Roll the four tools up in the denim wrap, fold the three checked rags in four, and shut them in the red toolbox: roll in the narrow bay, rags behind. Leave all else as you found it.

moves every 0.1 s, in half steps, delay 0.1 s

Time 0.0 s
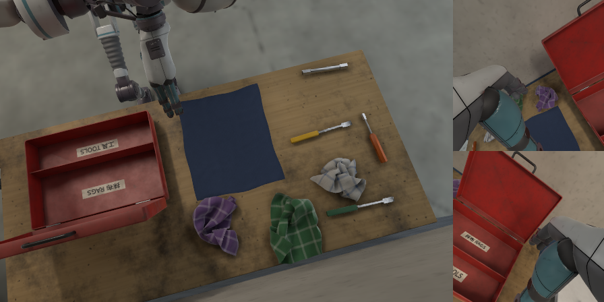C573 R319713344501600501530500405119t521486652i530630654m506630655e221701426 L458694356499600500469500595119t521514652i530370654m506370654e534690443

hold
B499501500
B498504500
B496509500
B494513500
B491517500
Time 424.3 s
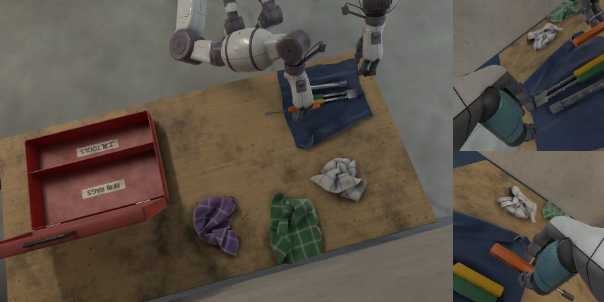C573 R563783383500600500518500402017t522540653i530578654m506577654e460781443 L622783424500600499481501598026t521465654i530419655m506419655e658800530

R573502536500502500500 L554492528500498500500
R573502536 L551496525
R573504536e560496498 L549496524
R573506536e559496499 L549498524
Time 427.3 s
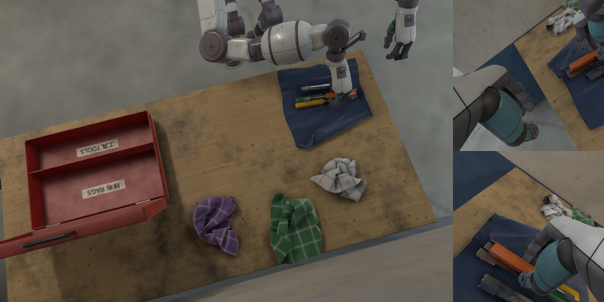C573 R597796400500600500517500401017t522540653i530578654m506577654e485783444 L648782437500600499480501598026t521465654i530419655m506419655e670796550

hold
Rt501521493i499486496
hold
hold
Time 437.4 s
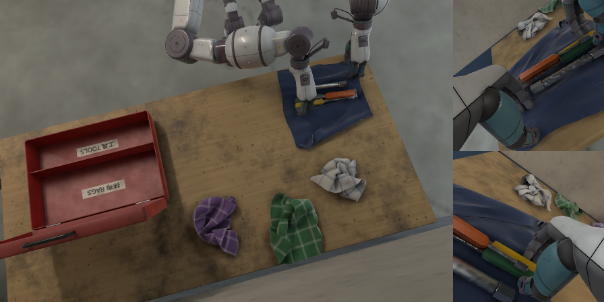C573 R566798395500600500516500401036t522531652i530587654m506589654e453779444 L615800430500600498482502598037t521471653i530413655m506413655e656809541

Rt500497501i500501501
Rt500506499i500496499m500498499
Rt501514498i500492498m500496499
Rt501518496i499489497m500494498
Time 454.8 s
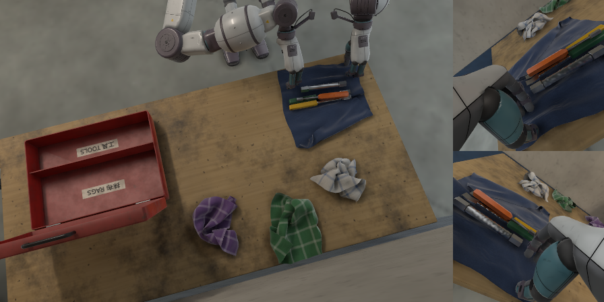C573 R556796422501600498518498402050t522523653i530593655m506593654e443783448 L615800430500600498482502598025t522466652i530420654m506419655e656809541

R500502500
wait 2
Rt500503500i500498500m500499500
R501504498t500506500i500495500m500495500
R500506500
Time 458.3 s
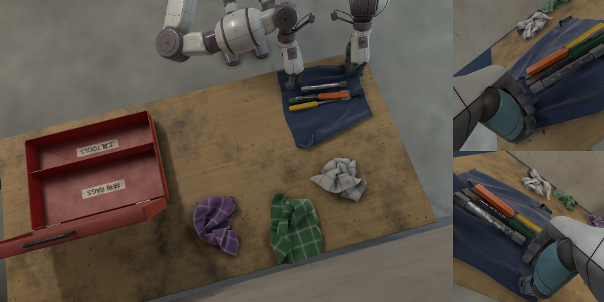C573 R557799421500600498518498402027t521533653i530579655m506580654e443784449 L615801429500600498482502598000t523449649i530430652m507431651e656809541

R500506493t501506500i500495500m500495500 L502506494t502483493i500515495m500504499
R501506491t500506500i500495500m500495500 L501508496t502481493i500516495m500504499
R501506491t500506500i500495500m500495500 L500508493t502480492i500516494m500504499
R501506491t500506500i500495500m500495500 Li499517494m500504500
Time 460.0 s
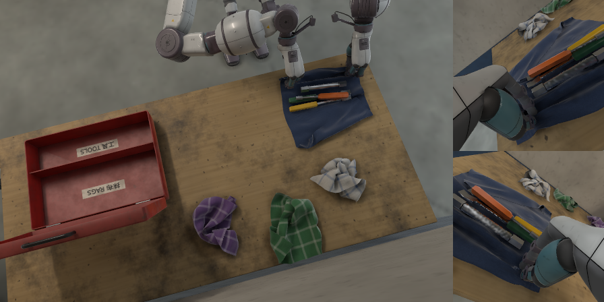C573 R557799418500600498518498402000t521548654i531562655m506562654e443784448 L616800427500600497482503598000t523449651i533433654m507437651e655809540

R499506497 Lm500505498
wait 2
R499504497 L498504499i496519492
R499500497 L499500497
R499492497 L499494497504500501500
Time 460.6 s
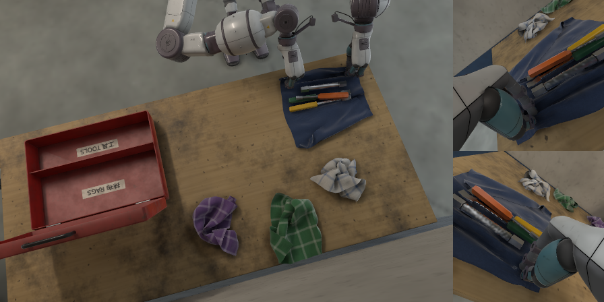C573 R557799418500600498518498402000t521548654i531561654m506562654e443784448 L615800427500600497482503598000t523449651i532433654m506438652e655809540

R501484498503500499500 L501486498i498520491
R502476497 L499478497504500501500
R502474494504500501500 L501474496507500500500
R501474491507500500500 L501474488509500501500t503475489
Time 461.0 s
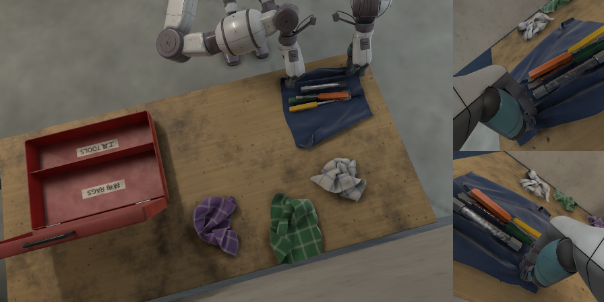C573 R557796418500600499518499402000t521548654i531561654m506562654e444783448 L615798427500600500482500598000t522449651i533434654m506438652e655807537

R502476487509500501500 L503476485509500501500
R503478482507500500500 L504478481511500502500
R504478481507500500500 L504480481512500501500
R505482479509500501500e507472486 L503482478513500502500e500468461
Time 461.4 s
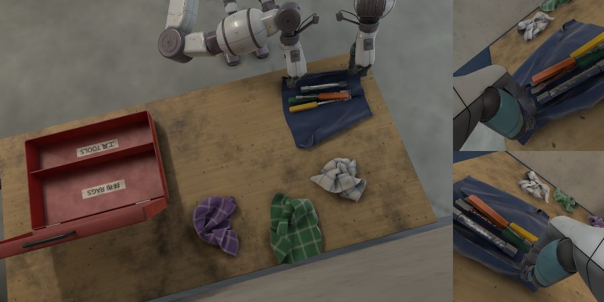C573 R558791415500600504518504402000t521548654i531561654m506562654e446781446 L616793424499600506482494598000t522449651i533434654m506438652e654803529

R504484476509500501500e504462483 L503484475513500502500e508460464
R504486473509500501500e501462484 L505486475513500502500e509458465
R504490473509500501500e505468486 L505490475513500502500e506460467
R504490473509500501500 L505490472513500502500e504460469
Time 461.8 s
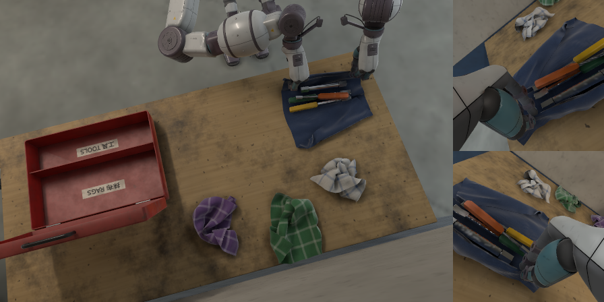C573 R559788411498599510518510402000t521548654i531561654m506562654e448774443 L617790420497599516482484597000t522448651i533434654m506438652e655796521

R505490472509500501500 L506492470511500502500e503460468
R505494472509500501500 L506494470511500502500e503462471
R505496472509500501500 L506496470511500502500e500464471
R505498472509500501500 L504496469511500502500e499462473
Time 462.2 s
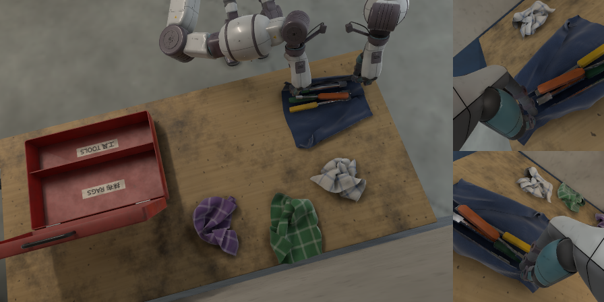C573 R560786405497599517518517403000t521548654i531561654m506562654e450771441 L618788414496597524483475595000t522448651i533434654m506438652e655788515

R505500472509500501500 L503500471511500502500e498466474
R503502471506500502500 L505504472509500501500e498468474
R505504472506500502500 L505504472509500501500e497470476
R505504475504500501500 L504502473509500501500e498468479
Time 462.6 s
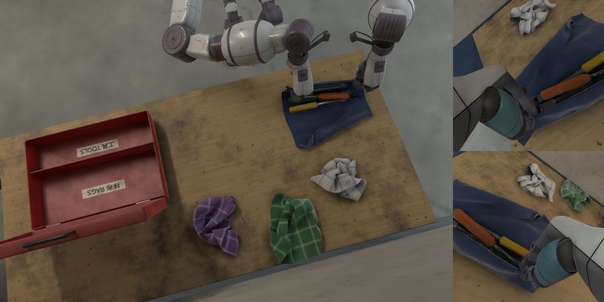C573 R561786400496597523517523404000t521548654i531561654m506562654e453769440 L619788409494595532483467593000t522448651i533434654m506438652e655780509

R506502477504500501500 L503502478506500502500e500470483
R501500484503500499500 L504502483504500501500e504476491
R501500491 L504502491e506480495
R499500494 Le506488499
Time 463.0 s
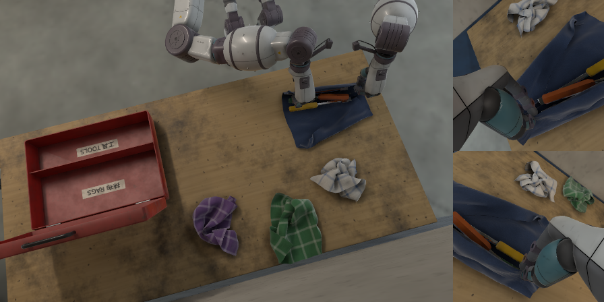C573 R562786395495596526518527405000t521548654i531561654m506562654e456768439 L619788404493593537484462591000t522448651i533434654m506438652e655774505

R499500497500500500500
R500500500
hold
hold
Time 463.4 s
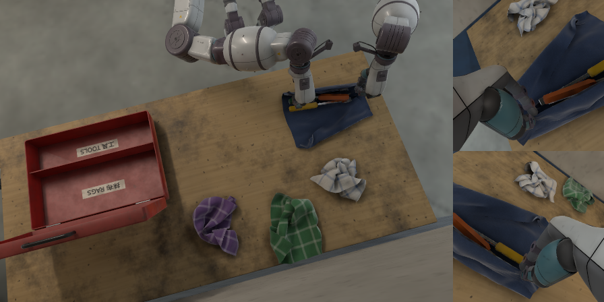C573 R562786395495596526518527405000t521548654i531561654m506562654e456768439 L620788404494593537483462591000t522448651i533434654m506438652e656773505

R501502498502500501500 L499500497502500501500
R501502496504500501500 L501500496
R501504491506500502500 L502500489504500501500
R502506487506500502500 L503502485507500500500
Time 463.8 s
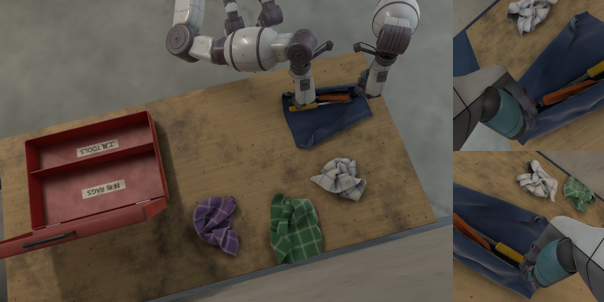C573 R562786394495596528517529406000t521548654i531561654m506562654e457768439 L620788403493592538484461591000t522448651i533434654m506438652e655773505

R503506482509500501500 L504502481509500501500
R504508481512500501500 L504504481509500501500
R505508479511500502500 L505506479509500501500
R504510481511500502500 L505506479509500501500
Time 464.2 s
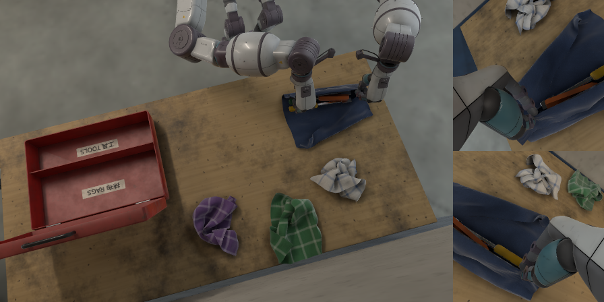C573 R562788391494594535517535408000t521548654i531561654m506562654e460767438 L620789400492589544484455588000t522448651i533434654m506438652e652770500

R504510481509500501500 L504506481507500500500
R504512481509500501500 L501508484506500502500
R503510482508500503500 L503510485504500501500
R503510482508500503500 L503510485504500501500
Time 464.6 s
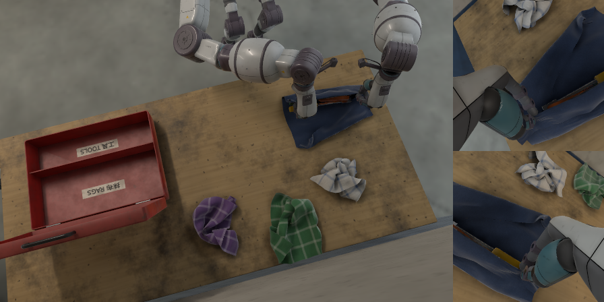C573 R563790387492590542516543411000t521548654i531561654m506562654e465766437 L621791396491587549485450585000t522448651i533434654m506438652e648768495

R503512485506500502500 L502508487504500501500
R502512487507500500500 L502508489504500501500
R501508488 L501506491
R500504493 L502504494
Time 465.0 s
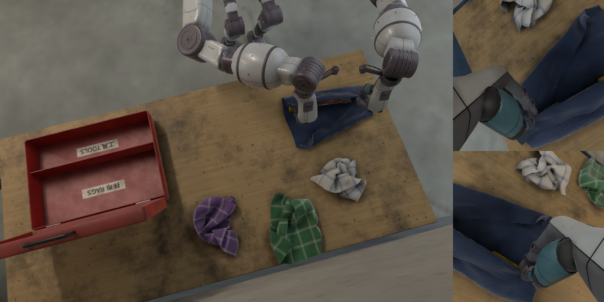C573 R563792384491588546516547413000t521548654i531561654m506562654e468766437 L621792394490585552485447584000t522448651i533434654m506438652e646766493

R501502498500502500500
hold
R500500500 L500500500
hold
Rt505534485m501490495 L500500500503500499500t503476490i496519492
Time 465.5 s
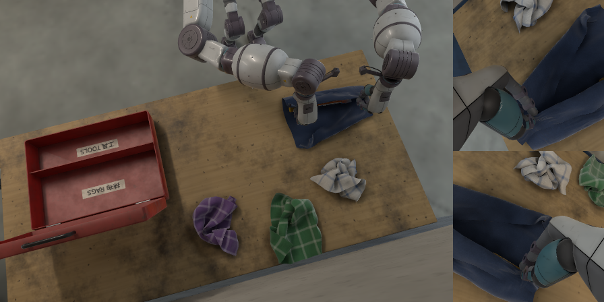C573 R564792384492588546515547413000t521548654i531561654m506562654e468766437 L621792393490585552485448584000t522448651i533434654m506438652e645766493

R500498500t503523491i498490495m500498497 L500498500t502486494i496510495m500498500
R500496500t501500497i499511501m499513500 L500496500t500506500i497494499m500486502
R500494500t501483500i499522501m499523502 L501492498t500520502i498482500m500481502
R500494500t501478500i500522500m500520500 L501490498t501525503i498480501m500483502
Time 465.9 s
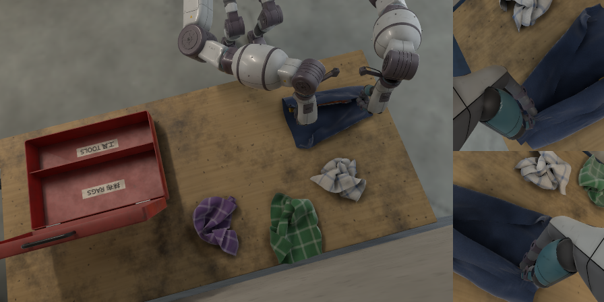C573 R564792384492588546515547413000t520550653i530564655m506565653e468765437 L621792393491585553485447583000t520447650i532432654m506434652e645766492

R500494500t501480501i500518499m500514500 L500492500i499484501m500487501
R500496500502500501500t500492500i500507499m500505499 L499496502t500508501i499494501m500493501
Rt500499500 L500498500t500501500m500497500
Li500501500
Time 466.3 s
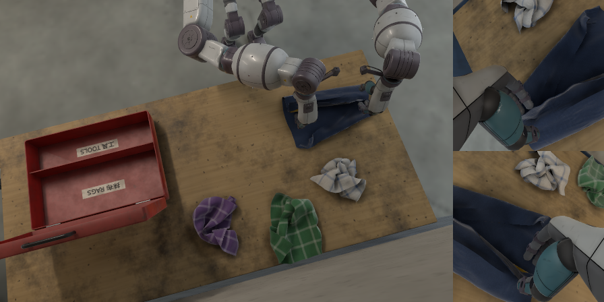C573 R563791384492588546515547413037t521529653i530587654m506586654e469765437 L621790393491585553485447583037t521471653i530413655m506414654e645765492

hold
hold
hold
hold
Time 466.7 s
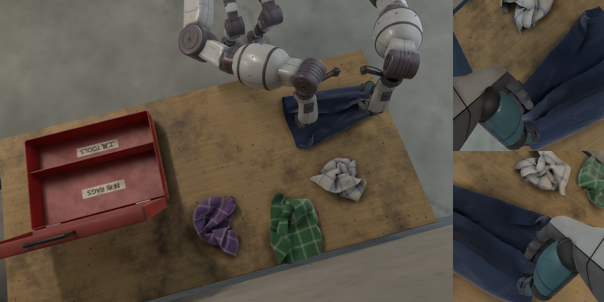C573 R564791384491588547515548413036t521529653i530586654m506586654e469765437 L621790393491585553485447583036t522471653i530414655m506414654e644765492

hold
hold
hold
hold
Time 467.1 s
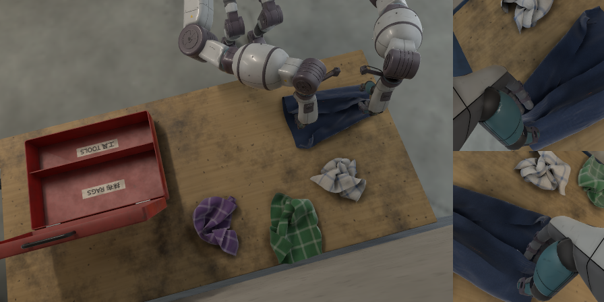C573 R564791384491588547515548413036t521529653i530586654m506586654e469765437 L621790393491585553485447583036t522471653i530414655m506414654e644765492

R501496498 L500496500
R502492497 L501492498
R503486492 L502486494
R504482488 L503482492
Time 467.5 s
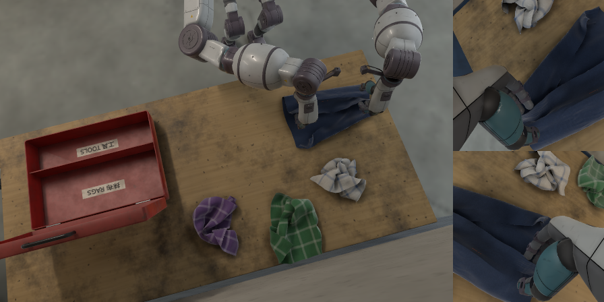C573 R564790383491588547515548413036t521529653i530586654m506586654e469764437 L622790393491585553485447583036t522470653i530414655m506414654e644764492

R504478483498498499500 L502478489496500499500
R508478481494496498500 L504478488493500500500
R509480477488494496500e498482496 L504480488487498498500
R511484474483492496500e492484497 L502484489482496495500
